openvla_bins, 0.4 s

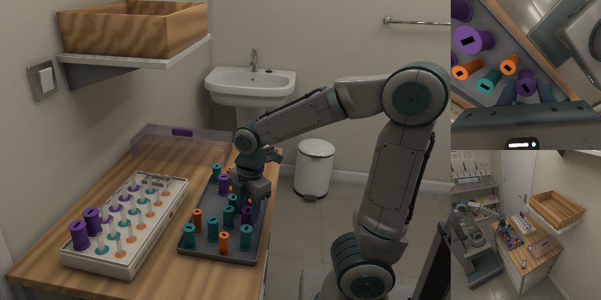R 59 168 919, -1 89 46, 63 36 -68, 41. Base. Camera 1450, 1 -89 -46

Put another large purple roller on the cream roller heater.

128 124 126 128 128 129 76 128 128 128
